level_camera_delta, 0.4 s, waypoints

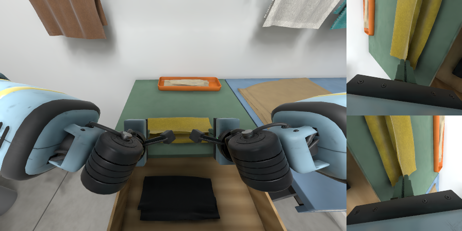R 133 319 237, -1 67 74, -1 -74 67, 2. L -92 320 233, 1 68 73, 0 73 -68, 2. Base. Head 0 45. Camera 1152, 0 71 71, 100 0 0

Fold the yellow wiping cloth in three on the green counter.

R500499498497500500514 L499499497497500500514 B500500500 E500499
